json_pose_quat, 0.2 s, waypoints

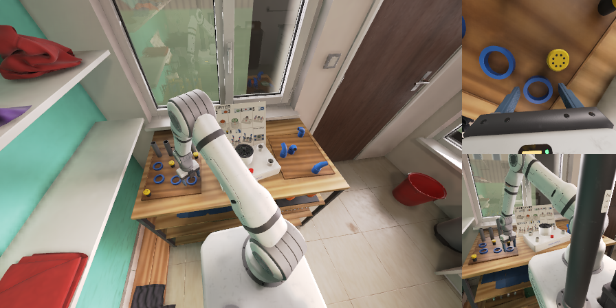R 512 261 25, 1 0 -100, 50 -87 0, 79. Base. Head -12 49. Camera 0 134 790, 65 -13 -75, -20 -98 0
{"arm": {"position": [0.512, 0.261, 0.025], "rotation": [0.001, 0.966, 0.259, 0.004], "gripper": 0.079}, "base": [0.000, 0.000, 0.000], "head": [-0.201, 0.852]}

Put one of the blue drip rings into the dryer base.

{"arm": {"gripper": 0.046}}
